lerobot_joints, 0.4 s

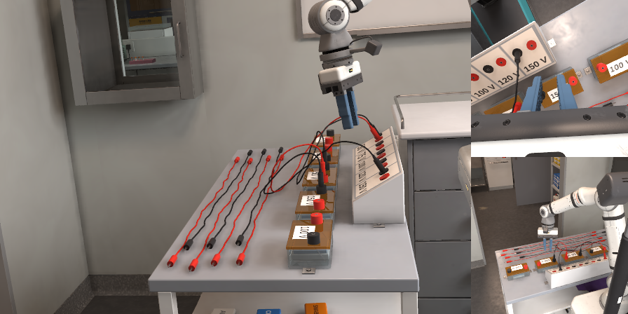R joints -31 14 109 8 63 47, 422 247 226, -16 5 -99, 34 94 -1, 21. Torso joints 518. Camera 351 1624 516, 22 -94 -25, -97 -21 -9
{"j1.pos": -30.7, "j2.pos": 13.9, "j3.pos": 109.4, "j4.pos": 8.0, "j5.pos": 63.5, "j6.pos": 46.9, "grip.pos": 19, "t1.pos": 518.3}

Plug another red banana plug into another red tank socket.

{"j1.pos": -27.9, "j2.pos": 25.2, "j3.pos": 94.7, "j4.pos": 18.6, "j5.pos": 70.3, "j6.pos": 54.7, "grip.pos": 19, "t1.pos": 518.3}
